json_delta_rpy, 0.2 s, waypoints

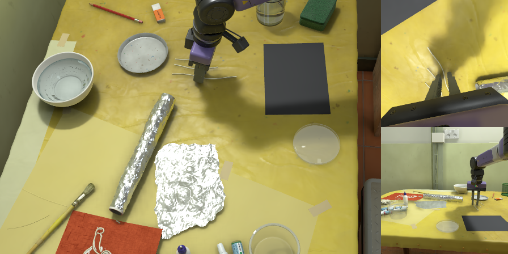R 331 742 759, 2 19 -98, -99 13 0, 18. Camera -418 543 1789, 49 17 -85, 15 -98 -10

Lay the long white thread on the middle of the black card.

{"arm": {"position": {"x": 0.7, "y": -0.1, "z": -3.9}, "rotation": {"roll": 0.1, "pitch": -0.2, "yaw": 0.0}}}
